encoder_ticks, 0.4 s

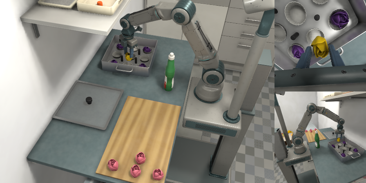R joints -1 26 -16 96 8 59 -77, 569 -96 1101, 1 0 -100, -86 51 0, 40. Torso joints 597. Base. Camera 157 1192 2118, 19 -68 -70, -96 -26 0
2035,2347,1868,3138,2141,2717,1173,40,597,0,0,2048

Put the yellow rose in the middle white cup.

2147,2411,1868,3032,2154,2759,1069,39,597,0,0,2048
